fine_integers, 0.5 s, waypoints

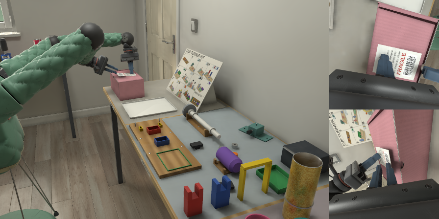R 710 399 156, 88 1 -47, -47 -1 -88, 12. L 813 397 134, 0 -29 -96, -100 -1 0, 0. Base. Camera 398 -1324 643, 32 86 -40, 94 -35 -2
71020,39932,15642,-15728,15487,-9316,1230,81254,39698,13433,20728,-20530,3064,0,0,0,0

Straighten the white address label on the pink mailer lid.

70018,39925,16198,-15709,15368,-9323,1230,81272,39700,12927,20678,-20623,2905,0,32,-4,0
